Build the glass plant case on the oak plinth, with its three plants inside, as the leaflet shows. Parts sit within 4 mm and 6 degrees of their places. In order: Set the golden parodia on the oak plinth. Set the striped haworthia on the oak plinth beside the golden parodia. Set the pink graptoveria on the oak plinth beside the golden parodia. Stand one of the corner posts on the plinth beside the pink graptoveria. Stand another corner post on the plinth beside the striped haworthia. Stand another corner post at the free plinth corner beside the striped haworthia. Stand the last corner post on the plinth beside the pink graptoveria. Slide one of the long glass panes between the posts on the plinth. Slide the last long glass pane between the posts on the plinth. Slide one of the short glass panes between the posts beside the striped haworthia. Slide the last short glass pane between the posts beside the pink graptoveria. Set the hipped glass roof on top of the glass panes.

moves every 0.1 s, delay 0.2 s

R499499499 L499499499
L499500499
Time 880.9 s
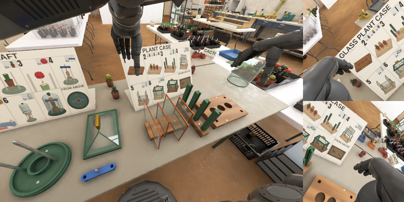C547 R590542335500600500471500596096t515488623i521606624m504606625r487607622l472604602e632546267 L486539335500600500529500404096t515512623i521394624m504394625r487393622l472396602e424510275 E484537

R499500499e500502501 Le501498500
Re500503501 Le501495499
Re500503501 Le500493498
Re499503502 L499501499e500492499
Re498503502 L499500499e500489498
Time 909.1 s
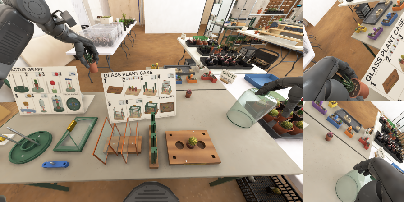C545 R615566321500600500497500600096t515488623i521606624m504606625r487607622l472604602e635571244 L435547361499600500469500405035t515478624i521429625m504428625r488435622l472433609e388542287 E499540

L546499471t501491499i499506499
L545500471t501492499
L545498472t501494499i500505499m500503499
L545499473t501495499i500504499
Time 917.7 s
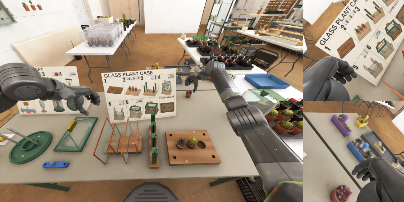C545 R570608402500600500462500593070t515504625i521589625m504589625r488590622l472591608e586574305 L433581326500600500469500405048t515485624i521422626m504422626r488422622l472419609e367551253 E499540

hold
hold
R501506499t500505500i500494500m500494500r500495500l500492501
R501514499500500501500t500510500i500488500m500489500r500489500l500486501
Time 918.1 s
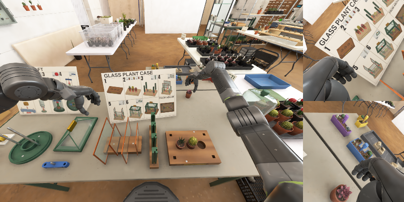C545 R570608402500600500462500593070t515504625i521589625m504589625r488590622l472591608e586575305 L433582326500600500469500405048t515485624i521422626m504422626r488422622l472419609e367551253 E499540

R501521498t500511500i500488500m500488500r500488500l500487500
R501524498t500510500i500488500m500488500r500488500l500490500
R501522499t500510500i500495500m500495500r500495500l500495500
R500517499t500504500i500495500m500495500r500495500
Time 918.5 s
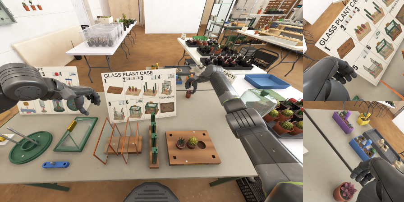C545 R571616402500600500462500593046t515515625i521576625m504576625r488577622l472576609e585578304 L433582326500600500469500405048t515485624i521422626m504422626r488422622l472419609e367551253 E499540

R500508499t500499500i500501500r500496500
Rt500504499i500497500r500493500l500497500
Rt501511498i500494499m500498499
Rl500497500
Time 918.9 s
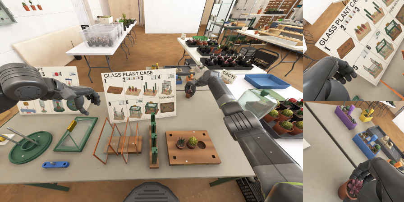C545 R571621402500600500462500593039t515519625i521573625m504572625r488571622l472573609e585580303 L433582326500600500469500405048t515485624i521422626m504422626r488422622l472419609e367551253 E499540

Rt500507499i500496499m500498499
Rt500508499i500495499m500497499
hold
Rt501511498i499492499m500494499r500497500l500497500
